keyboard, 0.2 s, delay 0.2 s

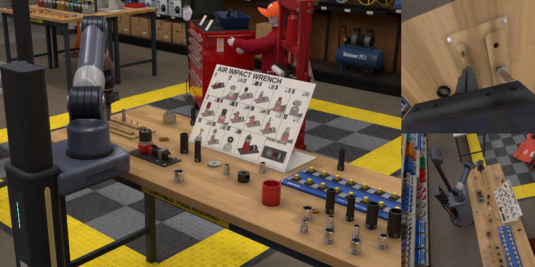R -407 786 2480, 0 100 0, 69 0 73, 2. Base. Camera 833, 0 33 95, 100 0 0

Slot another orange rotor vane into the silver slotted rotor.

> r39 s1 x2
